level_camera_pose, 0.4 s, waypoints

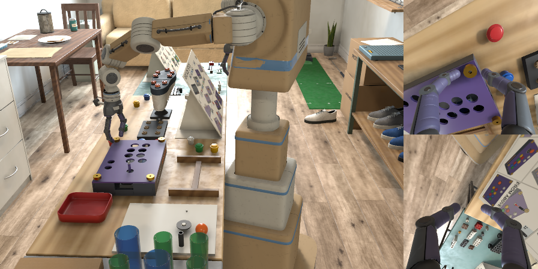R 137 587 1941, 0 100 0, -92 0 -40, 36, tips 0 -27 146, 0 26 147. L -331 672 1423, 0 100 1, 43 0 90, 37, tips 0 27 146, 0 -27 147. Base. Camera 749, -1 43 90, 100 2 0
R534647735500600500408500460036t500500500i500500500 L417668606500600501543500590037t500500500i500500500 B500500500

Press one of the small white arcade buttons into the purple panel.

L417660606500600501543500590037
